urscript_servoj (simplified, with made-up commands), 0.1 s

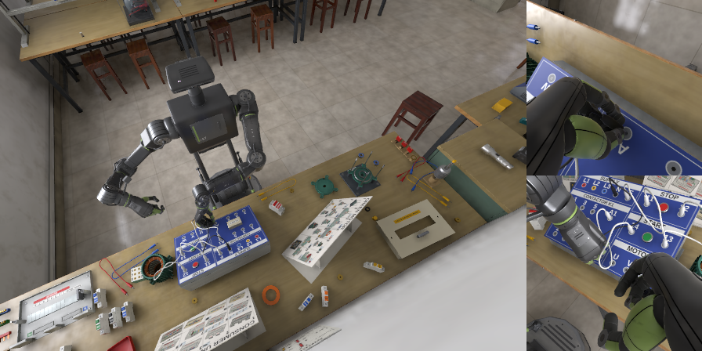R joints -14 52 43 117 101 -97 12, 295 -350 992, -27 55 -79, 95 29 -12, 12, tips 17 28 107, 17 66 108, 7 44 74, -10 40 66, -21 39 59. L joints 72 -11 -88 74 61 -76 -33, 429 -167 861, 47 34 -82, 26 83 49, 0, tips 15 -45 123, 23 -62 125, 4 -49 124, -12 -51 122, -28 -53 109. Torso joints 413. Base. Camera 942 -69 2018, -48 18 -86, 43 90 -4
right: servoj([-0.2428, 0.9030, 0.7473, 2.0489, 1.7653, -1.6977, 0.2081])
right: rq_move(224)
right: set_thumb([0.017, 0.028, 0.107])
right: set_index([0.017, 0.066, 0.108])
right: set_middle([0.007, 0.044, 0.074])
right: set_ring([-0.010, 0.040, 0.066])
right: set_little([-0.021, 0.039, 0.059])
left: servoj([1.2645, -0.1954, -1.5320, 1.2874, 1.0579, -1.3277, -0.5727])
left: rq_move(255)
left: set_thumb([0.015, -0.045, 0.123])
left: set_index([0.023, -0.062, 0.125])
left: set_middle([0.004, -0.049, 0.124])
left: set_ring([-0.012, -0.051, 0.122])
left: set_little([-0.028, -0.053, 0.109])
set_torso([0.413])
set_base([0.000, 0.000, 0.0000])

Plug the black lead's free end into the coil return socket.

right: servoj([-0.2393, 0.9064, 0.7418, 2.0440, 1.7652, -1.6956, 0.2076])
right: rq_move(223)
right: set_middle([0.006, 0.044, 0.074])
right: set_ring([-0.010, 0.040, 0.065])
left: servoj([1.2574, -0.2223, -1.5539, 1.2325, 1.0396, -1.3266, -0.5720])
left: set_thumb([0.017, -0.062, 0.116])
left: set_index([0.021, -0.050, 0.122])
left: set_middle([0.004, -0.047, 0.123])
set_base([0.000, 0.000, -0.0003])
